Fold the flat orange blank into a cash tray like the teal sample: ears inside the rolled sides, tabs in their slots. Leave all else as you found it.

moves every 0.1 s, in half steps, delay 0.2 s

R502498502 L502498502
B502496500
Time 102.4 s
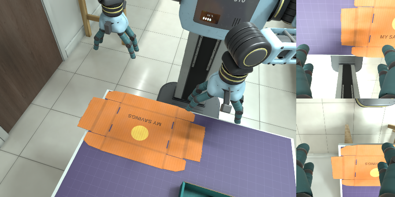C554 R479626395500600500596500473112t519434631i519566631m481566631r481434631e452589464 L552624334500600500404500528112t519566631i519434631m481434631r481566631e624581357

B508487500
B516473500
B523460500
B528451500
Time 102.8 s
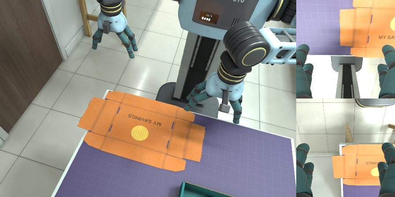C554 R475625394500600500596500473112t519434631i519566631m481566631r481434631e446589462 L548623333500600500404500528112t519566631i519434631m481434631r481566631e618581356

B531447500
B531447500
B529450500
B524458499
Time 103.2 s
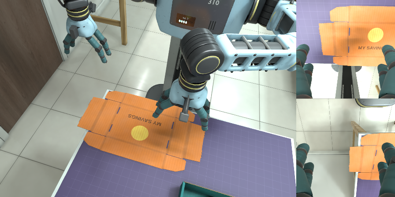C554 R453626388501600500596500473112t519434631i519566631m481566631r481434631e429589458 L525624327500600500404500528112t519566631i519434631m481434631r481566631e601581351

B518469499
B510483500
hold
hold
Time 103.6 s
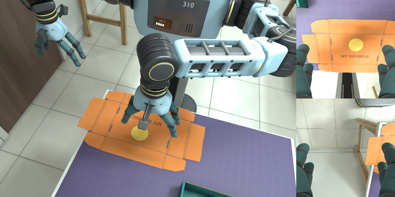C554 R434626384501600500596499473112t519434631i519566631m481566631r481434631e408589453 L506624323501600500404501528112t519566631i519434631m481434631r481566631e580581346

hold
hold
hold
L498502500
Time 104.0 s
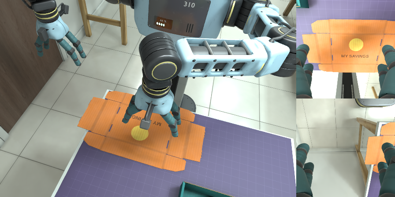C554 R436625384500600500596500473112t519434631i519566631m481566631r481434631e408589453 L508623323500600500404500528112t519566631i519434631m481434631r481566631e580581346

hold
hold
hold
hold
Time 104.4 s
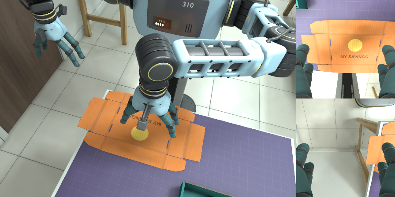C554 R435626384500600500596500473112t519434631i519566631m481566631r481434631e408589453 L507624323500600500404500528112t519566631i519434631m481434631r481566631e580581346

hold
hold
hold
hold
hold
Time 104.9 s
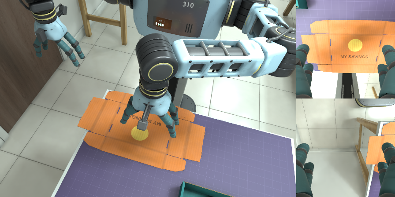C554 R435625384500600500596500473112t519434631i519566631m481566631r481434631e408589453 L507624323500600500404500528112t519566631i519434631m481434631r481566631e580581346

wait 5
Rt500498499i500502499m500502499r500498499
Rt500491496i500510496m500510496r500490496
Rt500481489i500519489m500519489r500481489
Rt500476484i500524484m500524484r500476484
Rt500481486i500520485m500520485r500480485
hold
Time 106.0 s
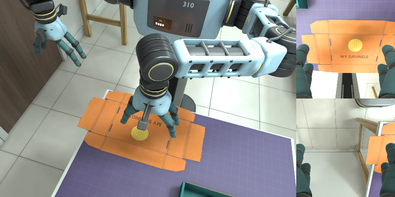C554 R435625384500600500596500473112t519425627i519574627m481574627r481426627e408589453 L507624323500600500404500528112t519566631i519434631m481434631r481566631e580581346

hold
hold
hold
R521506492t500501501i500498502m500498502r500502502 L510508500500486500500t500495500i500505500m500505500r500495500
R540512477t500505504i500493506m500493506r500507506 L518520498500472500500t500489500i500511500m500511500r500489500
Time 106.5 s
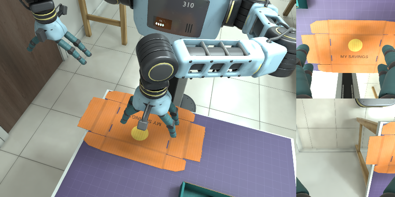C554 R435625384500600500596500473112t519406613i519593614m481593614r481407614e408589453 L507624323500600500404500528112t519566631i519434631m481434631r481566631e580581346

R571524459t500506504i500494504m500494504r500506504 L529538494500448500500t500488500i500512500m500512500r500488500
R593532444t500511507i500490506m500490506r500510506 L539552492500430500500t500489500i500511500m500511500r500489500
R607540437t500511507i500490506m500490506r500510506 L547566490500416500500t500489500i500511500m500511500r500489500
R615544433t500505504i500494504m500494504r500506504 L551574489500410500500t500489495i500511497m500511497r500489497
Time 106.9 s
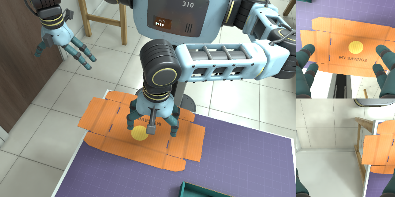C554 R442628380500600501596500473112t519412617i519587619m481587619r481413619e408585449 L510628322500600500401500510093t519554631i519445631m481445631r481555631e582582345

R615548433t500503502i500498501m500498501r500502501 L553578491500412500500t500489489i500511492m500511492r500489492
R615550433t500508505i500492505m500492505r500508505 L553576491500418500500t500483482i500514485m500514485r500486485
R613552434t500509505i500492505m500492505r500508505 L545564493498436500500i500516484m500516484r500484484
R613554436t500507504 L536548495498456500500t500499500i500504499m500504499r500496499
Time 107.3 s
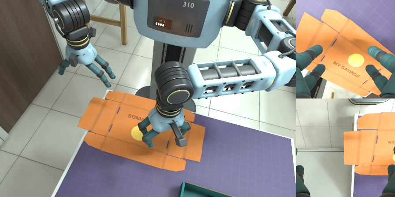C554 R462636368499600501596501472112t519422624i519579624m481579624r481421624e415571426 L519641320500600500410500456059t519536621i519461624m481461624r481539624e592588344

R611556436t500506504i500493504m500493504r500507504e573490381 L522528497500476500500t500494498i500512495m500512495r500487495
R609558436i500494503m500494503r500506503e579498388 L510512500t500498499i500501499m500501499r500499499
R598556443t500505503i500494503m500494503r500506503 Lt500491494i500511494m500511494r500489494
R586552452t500507503i500489504m500489504r500511504 Lt500489493i500516491m500516491r500484491
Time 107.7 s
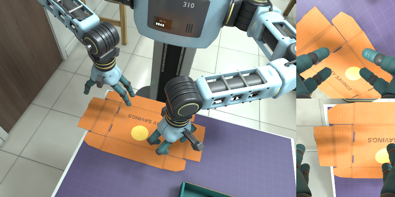C554 R480645357499600501596501472112t519430630i519570629m481570629r481430629e427569406 L524648319500600500421500439039t519527615i519473617m481473617r481527617e596590344

R564540464t500502500i500498501m500498501r500502501 Lt500501499i500498499m500498499r500502499
R546530474t500500499 Lt500499498i500504494m500504494r500496494
R526516486t500499499 Lt500506501i500492499m500492499r500508499
R513508493 Lt500505501i500494500m500494500r500507500
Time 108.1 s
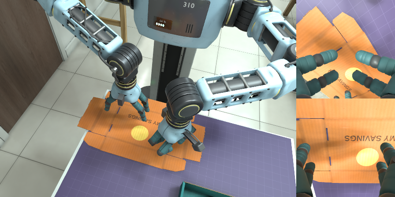C554 R491652350499600501596501472112t519435631i519564631m481564631r481436632e435571396 L524648319500600500421500439027t519523611i519479613m481479613r481520613e596590344

hold
Lt500502501i500496501m500496501r500504501
hold
hold
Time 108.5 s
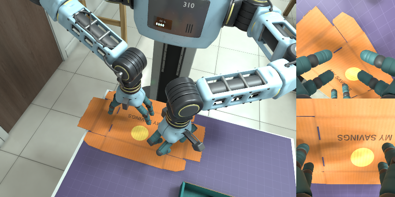C554 R493654349500600500596500472112t519434631i519566631m481566631r481434631e438572393 L524648319500600500421500439039t519528612i519472612m481472612r481528612e596590344

hold
hold
R501498504 L501498504
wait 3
R498518502 L491510496502484500500
R498538500500502500500 L480522490504464499500
R498552500e507518486 L463544481509438496500
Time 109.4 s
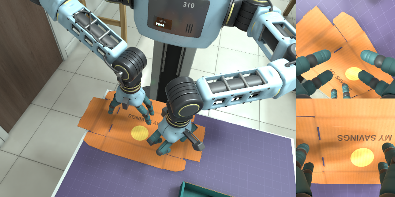C554 R493654349500600500596500472112t519434631i519566631m481566631r481434631e437572394 L524648320500600500421500439039t519528612i519472612m481472612r481528612e596590344

R498552500 L452560475511420494500
R498544502 L452570475511420492500
R500536502 L459572480509430492500
R500528502 L471564490505452493500
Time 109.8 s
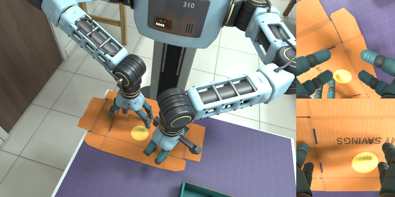C554 R493661349500600500596500472112t519434631i519566631m481566631r481434631e438574392 L519653317501600505440505420039t519528612i519472612m481472612r481528612e589593343

R500522502 L485550495502470498500
R500516502 L494530499
R500514502
Rt500500501
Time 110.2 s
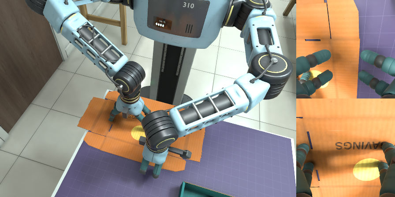C554 R493666349500600500596500472112t519434630i519566631m481566631r481433631e439577390 L513665314503599510471511405039t519528612i519472612m481472612r481528612e579600344

Rr500501501
Ri500499501m500499501
hold
Rr500502501
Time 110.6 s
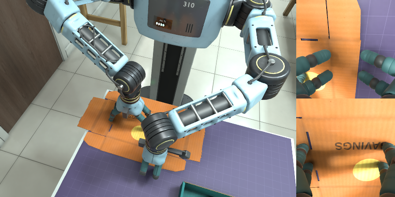C554 R493666349500600500596500472112t519433631i519566631m481566631r481433631e439577390 L513666314503599510472510405039t519528612i519472612m481472612r481528612e579600344

hold
hold
Rt500501501
Rt500502501r500503501 L500500498
hold
Rt500502500
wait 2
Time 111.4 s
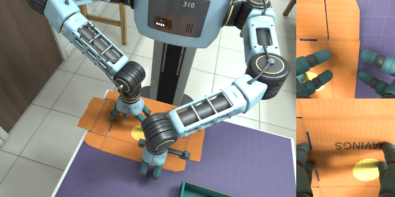C554 R493666349500600500596500472112t519434631i519566631m481566631r481433631e439577390 L513666314503599510472510405039t519528612i519472612m481472612r481528612e579600344

Rm500499500r500503501 L500510500
R500516502i500499500 L500520500
L500526500
L500522500
Rt500502501 L500514500
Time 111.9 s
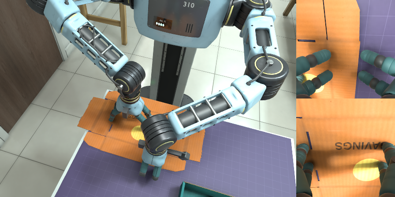C554 R493666349500600500596500472112t519434631i519566631m481566631r481433631e439577390 L513668314503599510472510405039t519528612i519472612m481472612r481528612e578601344

L500508502
Rr500504502 L504504507
L504504511
L506504517
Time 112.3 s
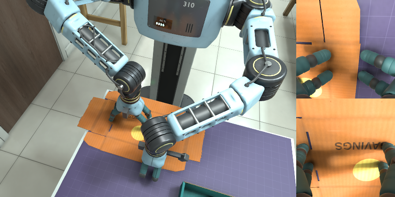C554 R493666349500600500596500472112t519433631i519566631m481566631r481433631e439577390 L513670314503600509472510405039t519528612i519472612m481472612r481528612e578602344

Rt500503501 L506502517
Rm500499501 L505496515
L504492511
Rr500505502 L504488511
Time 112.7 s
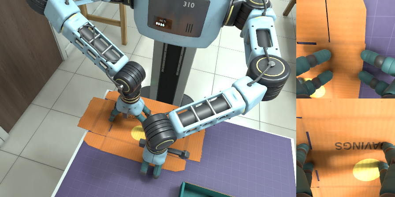C554 R493666349500600500596500472112t519434631i519566631m481567631r481433631e439577390 L513670316502600509472509404040t519529613i519472612m481472612r481529613e580602344

L504484511t500499500i500501500m500501500r500499500
R500514502500500500500i500498501m500498501 L502482512t500497498i500504498m500504498r500495498
L502484512t500494497i500507497m500507497r500491496
Rt500503502 L502488512i500507497m500507497r500490495
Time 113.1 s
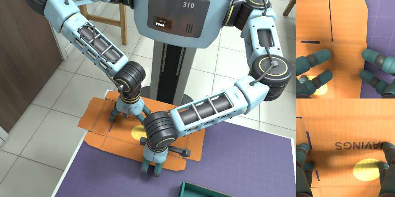C554 R493666349500600500596500472112t519434631i519567631m481567631r481433631e439577390 L514668316502600509472510405041t519530614i519473612m481473612r481530614e581601343

L502490512i500504499m500504499
L502492512t500496499i500500501m500500501r500494498
L501492514t500497499i500497501m500497501r500495498
L501492514t500498500r500496499
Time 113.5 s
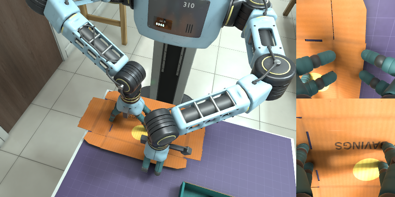C554 R493666349500600500596500472112t519434631i519566631m481566631r481433631e439577390 L514666317502600509472510404033t519529613i519479609m481479609r481529613e582600343

L501490516t500498499i500497501m500497501r500497499
Rr500505502 L504486518t500498499i500497501m500497501
L504484520t500498499r500497498
Rt500503501 L504488520t500497499i500499501m500499501r500495498
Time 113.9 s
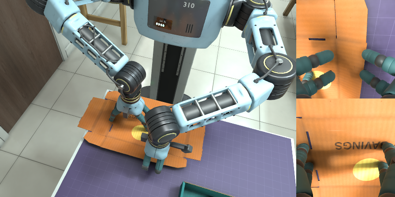C554 R493666349500600500596500473112t519434631i519566631m481566631r481433631e439577390 L515664317502600509472509404038t519530614i519476611m481476611r481530614e582599343

Ri500498501m500498500 Lt500496498i500502500m500502500r500493497
L500502512t500495498i500503499m500503499
Rr500506501 Lr500492497
Rm500497501 Lr500493497
